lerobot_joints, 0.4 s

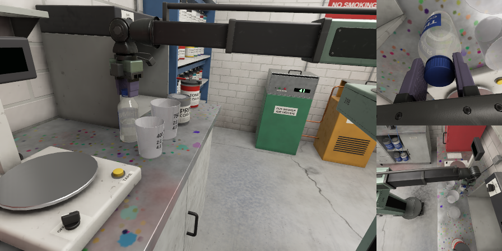R joints -4 185 185 0 -90 107, 818 51 174, 1 0 -100, -97 22 -1, 38. Torso joints 785. Base. Camera 441 618 343, 25 -88 -40, -95 -29 5
{"j1.pos": -3.7, "j2.pos": 184.8, "j3.pos": 185.4, "j4.pos": 0.1, "j5.pos": -89.5, "j6.pos": 106.7, "grip.pos": 40, "t1.pos": 784.9, "forward.pos": 0.0, "left.pos": 0.0, "turn_left.pos": 0.0}

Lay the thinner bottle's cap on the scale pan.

{"j1.pos": -3.9, "j2.pos": 187.4, "j3.pos": 187.9, "j4.pos": -0.1, "j5.pos": -90.1, "j6.pos": 93.3, "grip.pos": 0, "t1.pos": 784.4, "forward.pos": 0.1, "left.pos": 0.0, "turn_left.pos": 0.0}
